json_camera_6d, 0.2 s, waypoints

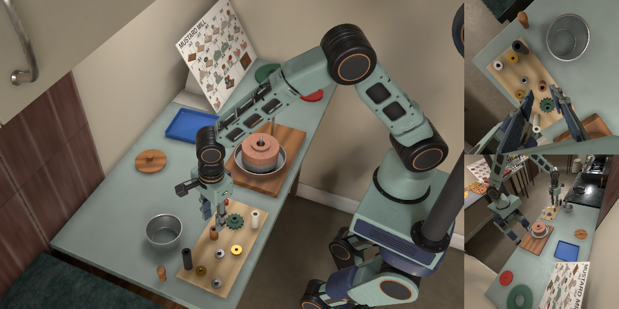R -51 175 1180, -1 70 71, -68 -53 51, 41. Base. Camera 1070, 0 -70 -72
{"arm": {"position": [-0.051, 0.175, 1.180], "rotation": [-0.732, 0.483, -0.481, -0.681, -0.526, 0.510], "gripper": 0.041}, "base": [0.000, 0.000, 0.000]}

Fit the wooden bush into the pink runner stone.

{"arm": {"position": [-0.051, 0.199, 1.209], "rotation": [-0.731, 0.489, -0.476, -0.682, -0.527, 0.507], "gripper": 0.041}, "base": [0.000, 0.001, 0.000]}
